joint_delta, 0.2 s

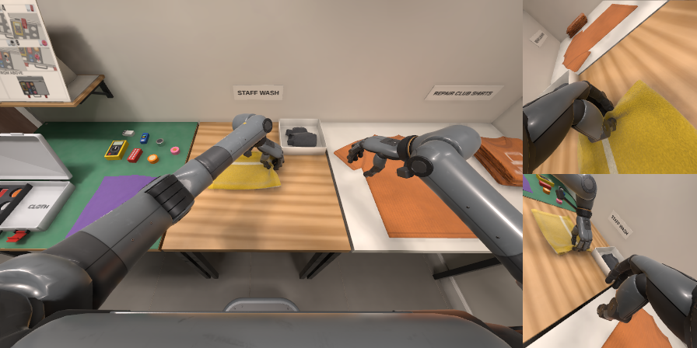R joints -6 61 1 128 62 -60 3, 507 -303 975, 9 5 -99, 87 48 10, 43, tips 17 17 124, 26 77 124, 6 77 124, -15 77 121. L joints 54 7 -39 50 64 -69 -54, 631 -35 818, 0 10 -100, -6 99 9, 6, tips 18 -41 119, 25 -62 123, 6 -66 124, -14 -65 121. Torso joints 688. Base. Head 0 53. Camera 124 0 1435, 61 0 -80, 0 -100 0

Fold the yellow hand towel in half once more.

R501500499499500500500501t500500500i500500500m500500500r500501500 L497503500505499498501494t502483492i499513496m500510497r500504500 B500500500
